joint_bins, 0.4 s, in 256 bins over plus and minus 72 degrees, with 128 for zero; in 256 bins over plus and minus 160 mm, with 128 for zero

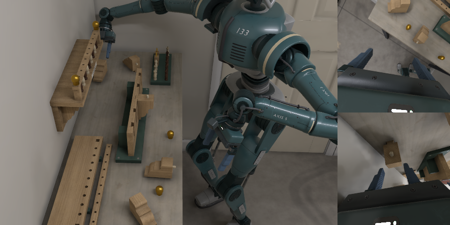R joints 48 71 -65 36 141 -78 75, 441 -591 98, 42 57 -71, -80 60 0, 53. L joints 30 80 -26 130 74 -82 34, 396 330 220, 35 -5 -93, -18 -98 -1, 110. Torso joints 438. Base. Camera 937 986 1094, -38 -67 -64, -88 48 2

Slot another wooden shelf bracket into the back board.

125 126 128 128 129 131 127 124 128 128 128 128 128 128 128 255 128 128 128 128
